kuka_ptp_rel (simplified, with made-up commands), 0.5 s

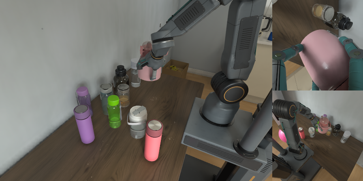R joints -24 4 131 -65 59 100, 429 3 1088, 33 -49 -81, 43 -68 59, 110, tips 0 -48 148, 65 28 149, -65 28 149. Torso joints 531. Camera 168 716 1477, 36 -74 -57, -89 -45 2

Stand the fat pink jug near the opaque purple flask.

PTP_REL {A1 -15.08, A2 2.96, A3 -4.16, A4 0.89, A5 2.04, A6 -1.20}
GRIP(95.1)
SET_thumb({thumb_x 0.0, thumb_y -1.2, thumb_z -0.1})
SET_index({index_x 0.0, index_y 1.1, index_z 0.0})
